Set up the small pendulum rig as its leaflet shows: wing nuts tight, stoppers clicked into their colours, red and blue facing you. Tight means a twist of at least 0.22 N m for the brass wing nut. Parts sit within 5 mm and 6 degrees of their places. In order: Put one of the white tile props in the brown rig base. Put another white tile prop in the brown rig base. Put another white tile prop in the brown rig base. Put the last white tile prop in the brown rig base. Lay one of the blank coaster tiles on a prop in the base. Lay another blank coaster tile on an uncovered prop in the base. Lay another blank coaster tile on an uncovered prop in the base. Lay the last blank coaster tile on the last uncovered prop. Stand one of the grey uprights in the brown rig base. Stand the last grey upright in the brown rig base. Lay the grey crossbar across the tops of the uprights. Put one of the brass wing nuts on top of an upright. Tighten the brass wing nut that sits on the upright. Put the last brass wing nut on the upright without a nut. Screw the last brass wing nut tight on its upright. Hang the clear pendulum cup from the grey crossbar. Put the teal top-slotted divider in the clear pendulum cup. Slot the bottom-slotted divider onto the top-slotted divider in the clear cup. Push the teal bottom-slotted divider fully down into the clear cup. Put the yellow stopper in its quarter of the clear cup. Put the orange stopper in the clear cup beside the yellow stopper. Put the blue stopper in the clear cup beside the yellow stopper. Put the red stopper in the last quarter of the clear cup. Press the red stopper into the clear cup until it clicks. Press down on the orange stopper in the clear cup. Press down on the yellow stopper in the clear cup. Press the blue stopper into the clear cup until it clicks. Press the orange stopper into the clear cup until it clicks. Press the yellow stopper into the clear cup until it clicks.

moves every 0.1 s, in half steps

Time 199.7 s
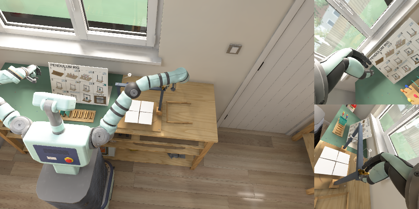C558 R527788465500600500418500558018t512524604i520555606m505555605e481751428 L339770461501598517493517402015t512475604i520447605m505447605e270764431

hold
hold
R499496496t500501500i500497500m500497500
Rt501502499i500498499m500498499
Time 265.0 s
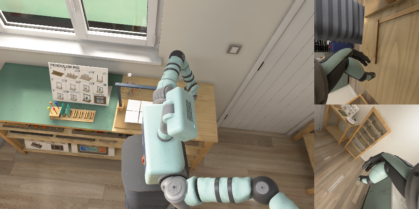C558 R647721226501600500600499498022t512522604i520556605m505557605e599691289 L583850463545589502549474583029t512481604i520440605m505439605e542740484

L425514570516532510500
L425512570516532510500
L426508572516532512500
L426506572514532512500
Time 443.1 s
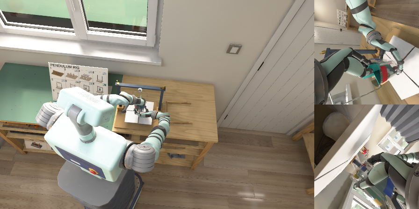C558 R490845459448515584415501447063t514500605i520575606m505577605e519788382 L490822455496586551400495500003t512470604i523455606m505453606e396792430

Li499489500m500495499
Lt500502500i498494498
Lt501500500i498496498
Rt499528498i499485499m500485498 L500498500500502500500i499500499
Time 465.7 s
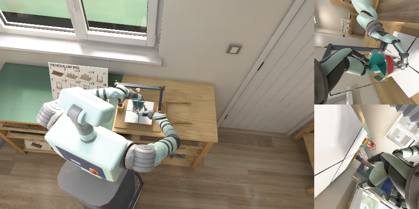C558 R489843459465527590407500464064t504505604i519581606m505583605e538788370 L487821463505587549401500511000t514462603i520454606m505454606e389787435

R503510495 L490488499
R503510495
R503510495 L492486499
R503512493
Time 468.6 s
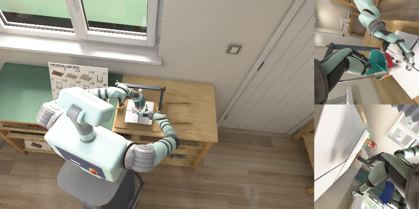C558 R490844460467527590406500465081t513485601i520587605m505590605e537788370 L489821464505587549401499511000t516460602i520451607m506454606e392786436

Rt500502501
Rt499505502
Ri500503499
hold
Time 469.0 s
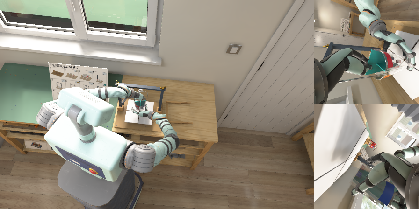C558 R490844460467527590406500465081t512489603i520587605m505590605e537788370 L489821464505587549401499511000t516460602i520451607m506454606e392786436

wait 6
L499494496
Lt502471479m497520487
L500496498
hold
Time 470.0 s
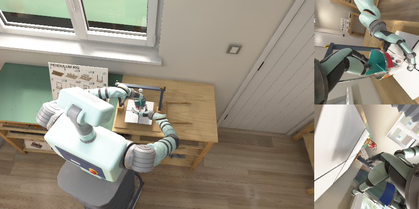C558 R490844460467527590406500465081t512489603i520589604m505590605e537788370 L489820464505587549401499511000t516460602i520451607m506454606e392786436

hold
hold
hold
hold
hold
hold
hold
hold
hold
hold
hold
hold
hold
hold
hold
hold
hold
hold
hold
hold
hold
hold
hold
Lt501470478m498519488
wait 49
Lt501470478m498518489
hold
hold
hold
hold
hold
hold
hold
hold
hold
hold
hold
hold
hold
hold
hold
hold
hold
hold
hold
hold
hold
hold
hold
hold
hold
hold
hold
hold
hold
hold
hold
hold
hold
Lt501469477m497517490
hold
hold
hold
hold
hold
hold
hold
hold
hold
hold
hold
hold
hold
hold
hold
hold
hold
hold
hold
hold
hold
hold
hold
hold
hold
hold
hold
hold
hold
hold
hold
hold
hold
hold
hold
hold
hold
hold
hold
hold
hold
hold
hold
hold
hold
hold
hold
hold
R503492481 L497496496500502500500
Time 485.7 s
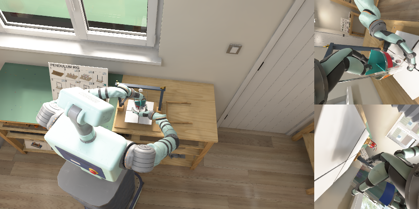C558 R490844460467527590406500465081t512489603i520589604m505590605e537788370 L489820464505587549401499511000t516460602i520451607m506454607e392786436

R509486464e535490475 L497498496500506500500
R514484460e538488470 L499500496498510498500
R515484461 L498500498498512498500
R513486462 L495502497498514500500
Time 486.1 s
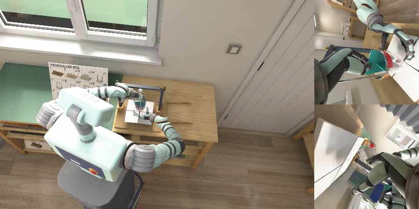C558 R493842452467527590406501466081t512489603i520589604m506590605e545786363 L489821464509588547402500517000t516460602i520451607m506454607e391785437

R511486464 L495502497496514501500
R505490479 L497502496496516501500
R499496492 L497502496498516500500
L498500498498512500500
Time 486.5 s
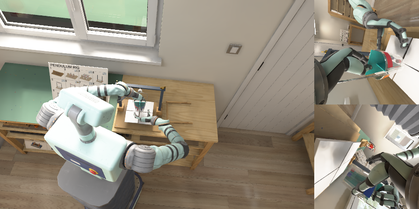C558 R494841447467527590406500466081t512489603i520589604m506590605e549785359 L489822463513589544404500529000t516460602i520451607m506454607e390783439

L498500498498510500500t502469476i495523489
R500496498
L497498496500504500500
hold
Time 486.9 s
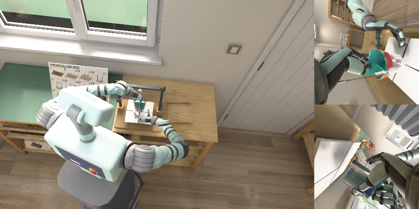C558 R494841447467527590406500465081t512489603i520589604m506590605e549785359 L489823463516589543406500534000t516460602i520451607m506454607e390782439

L498496498
hold
hold
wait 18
R501494490489504510500t500510501i500495501m500493500
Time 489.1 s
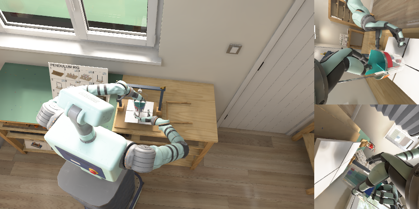C558 R494841447467527590406500465081t512489603i520589604m506590605e549785359 L489823463516589543406500534000t516460602i520451607m506454607e390782440

R501490482477508520500t500516501i500489501m500488500
R503484477473508524500t500515501i500488501m500487501
R504480475475508526500t500513500i500492499m500487500
R506476473475508526500t500513500i500492499m500488500
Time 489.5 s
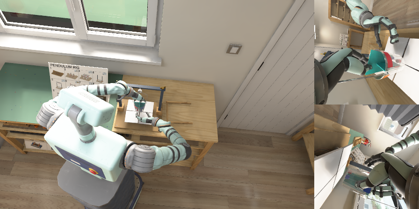C558 R495838443467538586406478473056t512506604i520575606m505575605e552784355 L489823463516589543406500534000t516460602i520451607m506454607e390782440

R506470471473510524500t500512500i500491499m500488500
R506466469475510524500t500505500i500489500m500490500
R508462469475508526500t500503500i500495500m500495500
R508460471475508526500t500502500i500495500m500497500
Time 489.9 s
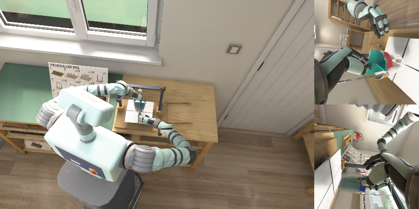C558 R497832436465549580411457487035t512516604i520565605m505562605e558780349 L489823463516589543406500534000t516460602i520451607m506454607e390782440

R508458471475508524500t501503500i500498500m500498500 Lt501475484i496518492m498514493
R510456470475510524500t502515497i499492499m500492498 Lt500491496i499506498m499505498
R512454470475510526500t500502500i500499500m500499500 L497494496t500501500i500499500m501500500
R512454472477510526500t500497500i500499500 L495484493t500501500i500499500m503498500
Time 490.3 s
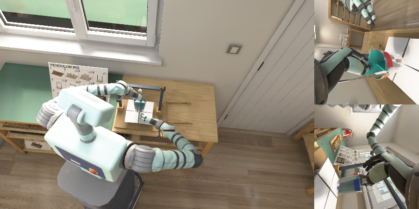C558 R500823429461557572420440504021t514525603i519559605m505557604e563774342 L489823463516589543406500534000t516461602i521450607m505453607e390782440

R512456474477510526500t499493501 L494476487t500501500i500499500m501498500
R512456474475510526500 L492472473t499502499i499498499m501498499
R513456476475510526500m500501500 L492474461t499506500i499496499m501494499
R511458480477510526500 L492480449t498510501m500493499
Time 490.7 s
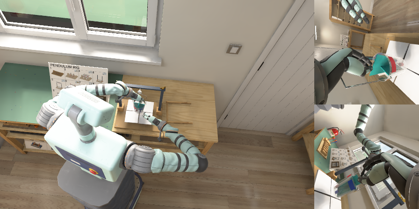C558 R503814424455562564434428523029t513518604i520560605m505560605e567768335 L488818457516589543406500534003t516464602i520447606m506450606e388781440

R512462484477510526500 L494484442500502502500t498507502i500500499m499498499
R514464486475510526500 L494486448503512508500t498510501i500497499m499496499
R515466490477510526500 L496486460506522515500t498513501i500491499m500491499
R513470494477510526500 L498490474509526519500t499517501i500486500m500486500
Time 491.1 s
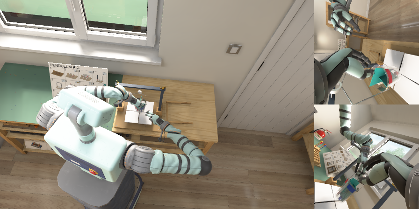C558 R506806420448564557451423541030t513518604i520560605m505561605e570762330 L487815447514589544410493542021t513476604i520443605m505443605e388780441

R512476498477510526500 L498492484509528521500t499519500i500483500m500483500
R512480502477510526500 L496494486509528523500t500519500i500483500m500483500
R511482506476510528500 L496494488511530521500t500519500i500483500m500483500
R512488510475510526500 L496492488511530519500t500517499i500486500m500484500
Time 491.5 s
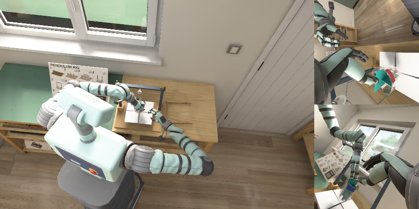C558 R509802421439562549471425559030t513518604i520560605m505561605e571759329 L487814444510587549423476559066t513500605i520421606m506421605e394773445

R510492513477512526500 L495494491511530519500m500489500
R509496519477512526500 L493494493511530521500i500495499
R507502523477510526500 L491494493511530519500
R506508527477510526500e498504527 L491496493513530518500
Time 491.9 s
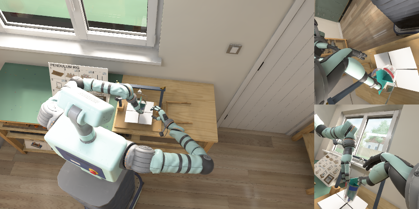C558 R511802425431557544490433573030t513518604i520560605m505561605e571759332 L486813442510584554443460572081t513510603i520411604m506411605e399767447

R505512534477512526500 L489496496513530518500
R504516538477512526500 L489496496513530516500
R500518540478510528500 L489498496513530516500e518490501
R498522543478510528500 L489498496514530516500
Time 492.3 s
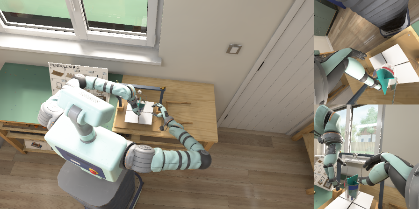C558 R512806433422549540509447584030t513518604i520560605m505561605e569762339 L484813442512579560467446578081t513510603i520410604m506411605e403763448

R497526547477510526500 L488498498514532516500
R493528550477510526500 L488498500514532514500
R489526546479510523500 L488498500512528512500
R490514528488508514500 L492498499507516509500
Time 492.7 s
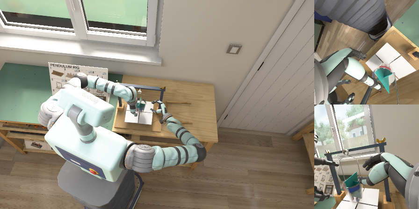C558 R511812444416539538524465591030t513518604i520560605m505561605e565767349 L482813442518575564492436577081t513510603i520410604m506411605e405760449

R495504507
R498498498
L497498496500500500500
hold
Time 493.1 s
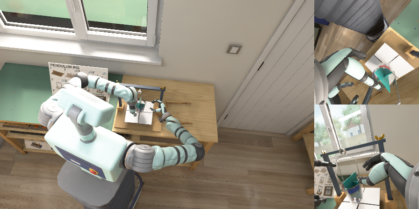C558 R511813445416538538527467591030t513518604i520560605m505561605e564768350 L482813442519574565495435576081t513510603i520410604m506411605e406760449

hold
R489510524490504512500 L492498501507514505500
R482522545481506525500 L488500502514528510500
R475524550480508527500 L486502502516532514500
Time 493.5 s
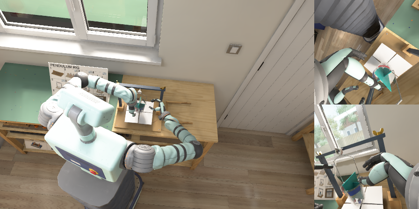C558 R509815450413533538531476592030t513518604i520560605m505561605e562769355 L481814442523571566506431572081t513510603i520410604m506411605e406759449

R472518546479508525500 L486502504516530514500
R482508527486506516500 L488500504516530512500
L488500502516532512500
L488502502516532512500
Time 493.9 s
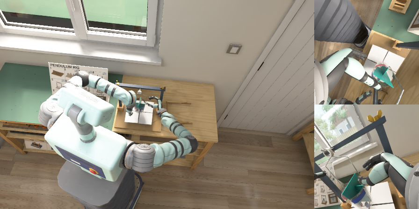C558 R506818457411525538537490592030t513518604i520560605m505561605e558772361 L479814443532566568529425559081t513510603i520410604m506411605e408757449

R500496498 L488504504518530514500
L489504506518530512500
L489504506518530512500
L489504508520530511500e498508498
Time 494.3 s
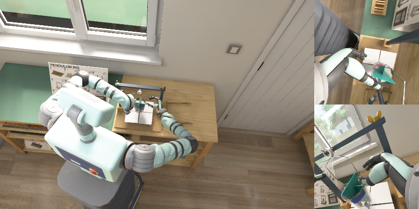C558 R506818457411526538537490592030t513518604i520560605m505561605e558772361 L478816445542560568548422540081t513510603i520410604m506411605e408757449

L491504507520530511500
L491506505518530510500
L491506505520530509500
L491506507520530511500
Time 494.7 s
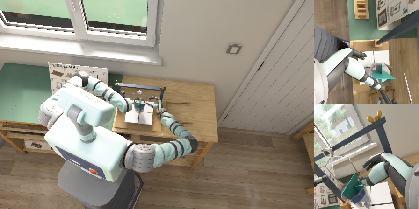C558 R506818457411526538537490592030t513518604i520560605m505561605e558772361 L477817446553554565561422515081t513510603i520410604m506410605e407758449

L491508509520530511500
L491508509522528509500
L493508507522528509500
L493508507522528511500
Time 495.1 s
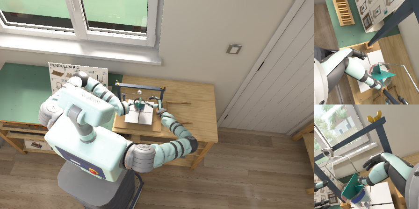C558 R506818457411526538537490592030t513518604i520560605m505561605e558772361 L476819448563549560568427488081t513510603i520410604m506410605e405759449

L495508509524528511500
L495508509524528511500
L495510507524526511500
L497510507524526511500
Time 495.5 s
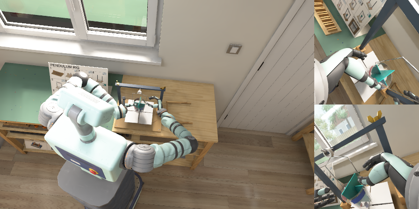C558 R506818457411526538537490592030t513518604i520560605m505561605e558772361 L475822450571545554568438461081t513510603i520410604m506410605e405759449

L497510507524526511500
L497510507524526511500
L497508507526524510500
L497508507526524510500
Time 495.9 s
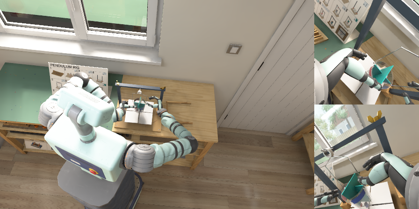C558 R506818457411526538537490592030t513518604i520560605m505561605e558772361 L475824452578542547563453438081t513510603i520410604m506410605e406759449

L499510504526524512500
L499510504528522512500
L499508504528522512500
L499508504528522514500
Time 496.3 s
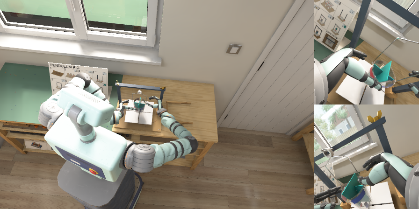C558 R506818457411526538537490592030t513518604i520560605m505561605e558772361 L476827453582540541554474420081t513510603i520410604m506410605e408760448

L498510502528520514500
L498510502528518514500
L498508500526516512500
L498502498515510508500
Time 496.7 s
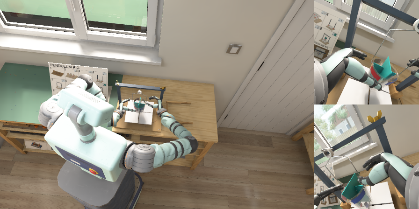C558 R506818457411526538537490592030t513518604i520560605m505561605e558772361 L476830454583540538543497410081t513510603i520410604m506410605e411761447

hold
hold
L505506505504512489500
L512516512509524480500
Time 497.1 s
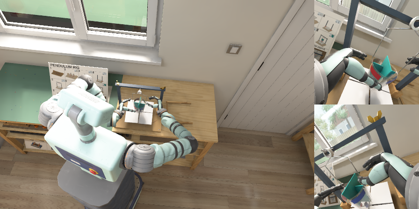C558 R506818457411526538537490592030t513518604i520560605m505561605e558772361 L477830454586538535538500407081t513510603i520411604m506410605e412762447

L514520514509528478500e499514494
L514518514507526481500e493524493
L518514512504518487500e495522493
L521508507501510494500e503516492
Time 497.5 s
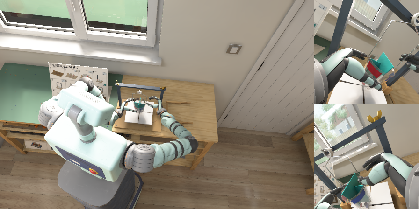C558 R506818457411526538537490592030t513518604i520560605m505561605e558772361 L481835457595524521521501402081t513510603i520411604m506410605e411766445

L523502503e507512491
L523502503e509512491
L521504503e513508492
L521504503
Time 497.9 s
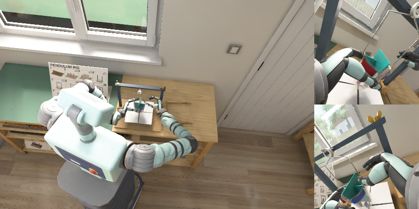C558 R506818457411526538537490592030t513518604i520560605m505561605e558772361 L487836458596523519519501402081t513510603i520411604m506410605e413768443

L512500502
hold
hold
Lt500498501i500503501m500503500
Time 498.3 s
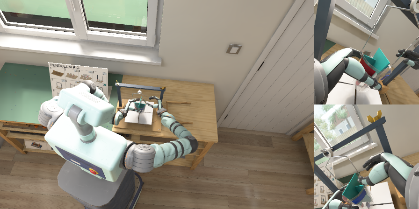C558 R506818457411526538537490592030t513518604i520560605m505561605e558772361 L488836459595523519519501402081t513510603i520411604m506410605e415769442

Lt500492501i500508501m500508500
Lt500488501i500511501m500512500
Lt501500500i500499500m500512500
Lt501492503i500505501m500503500
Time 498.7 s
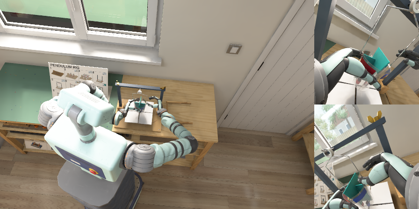C558 R506818457411526538537490592030t513518604i520560605m505561605e558772361 L488836459595523519519501402081t512510602i520413604m506417605e415769442

Lt501474505i499515503m500510500
Lt501457502i499523502m500517499
Lt501455499i499525502m499521498
Lt501458497i499527501m499524497
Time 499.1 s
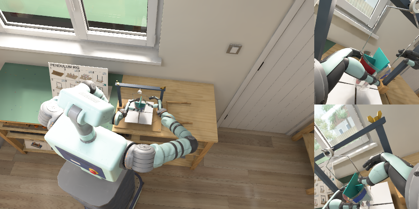C558 R506818457411526538537490592030t513518604i520560605m505561605e558772361 L488836459595523519519501402073t512502606i520415605m506417605e415769442

Lt502459497i498528501
hold
hold
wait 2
L498498500
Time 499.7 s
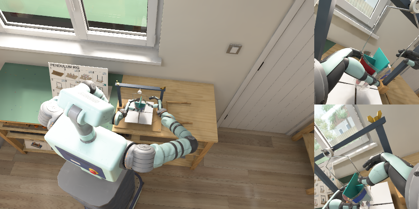C558 R506818457411526538537490592030t513518604i520560605m505561605e558772361 L488836459595523519519501402072t512502605i520416605m505418605e415769442

hold
L496498499
hold
L498498498
hold
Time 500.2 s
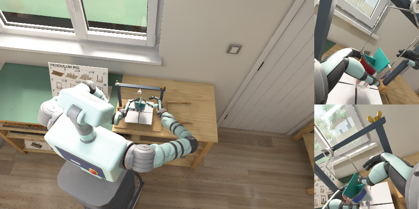C558 R506818457411526538537490592030t513518604i520560605m505561605e558772361 L488836459595523519519501402072t512502605i520416605m505418605e415769442

L498496498500496500500
L496496499498492500500
L494494499498492502500
R496498499 L494492499498492502500
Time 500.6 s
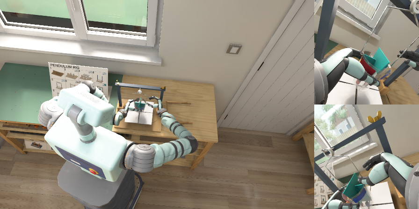C558 R506818457411526538537490592030t513518604i520560605m505561605e558772361 L488836459594524523523501403072t512502605i520416605m505418605e414769442

R486500502498502500500 L494492499498492500500
R479502507496504501500t500503500i500498500m500497500 L492492499500494500500
R475502508496504501500t500505500i500496500m500495500 L492492501500496500500
R473502508t500502500i500498500m500498500 L494494501500496500500
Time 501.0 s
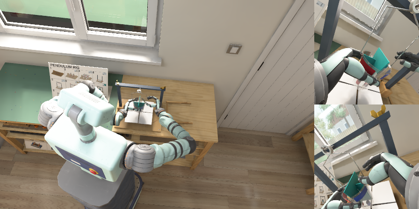C558 R502819458412526540539492592025t513520604i520558605m505558605e556775361 L486835459593525527528500404072t512502605i519416605m505418605e413769443

R477500507504492499500t501510498i500496499m500496499 L496494501t502459497
R481496507512482496500t500501500i500499500m500499500 L496496499
R482494505518474495500t500508498i500496499m500496499
R482494505519470495500t501516495i499492498m499491497
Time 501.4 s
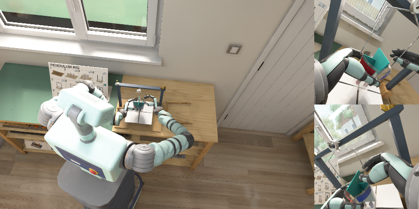C558 R498819460408525531528484595017t513526604i520555605m505555605e553772369 L486835459593525528529500404072t511503605i519416605m505419605e413769443

R482496503516472496500t500501501i500498501m500496501
R484500502510478497500t499497502i501499501m500498501
R488502504504486499500t499495503i501499502
R490506503500492502500t500505499i500497499m500497499
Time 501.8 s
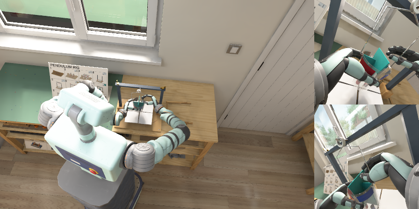C558 R495820460405524517511476596009t513529604i520552605m505550605e548770377 L486835459593525528529500404072t511503605i519417605m505419605e413769443

R492508503498494502500t502520492i498490496m500490496
R492508503496494503500t500499501i500499500m500500501
R493508505496494503500
R495508505496496501500t499491503m500504502
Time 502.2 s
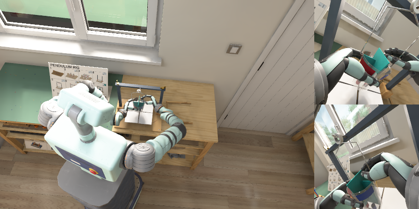C558 R494822461403522512507478597002t513533604i520549605m505548605e543772380 L486835459593525528529500404072t511503605i519417605m505419605e413769443

R494504501496498501500
Rt500498500
R497496496500500500500 Lt503459498
hold
hold
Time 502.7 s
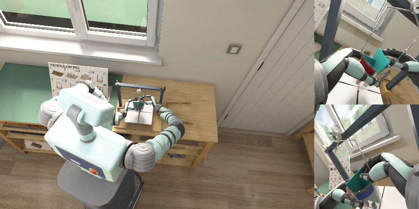C558 R493823462403522510506480598008t512529605i520549605m505549605e542772381 L486835459593525528529500404072t511503605i519417605m505419605e413769443

hold
R496498499
R492500499
R490500497
R490500497 L500496498
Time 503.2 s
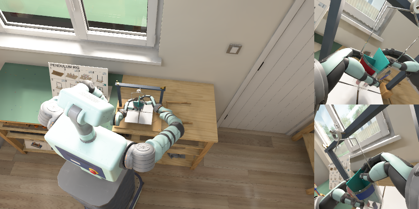C558 R492823462403522510506480598008t512529605i520549605m505549605e541772381 L486835459593525528529500404073t511503605i519417605m505419605e413769443

R490500497 L502496498
R490498497 L504496497
R488498498i500501500 L506496499
R486498498 L506496499
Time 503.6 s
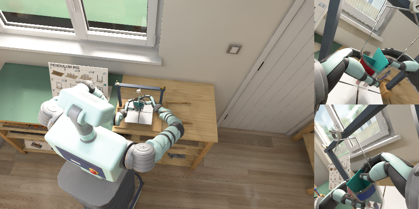C558 R492823462403522511506480598007t512529605i520549605m505549605e541773381 L486835459592525529529500404073t511503605i519417605m505419605e413769443

R484498498 L506494499
Ri500502501 L506494499t504460498
R481500497
hold
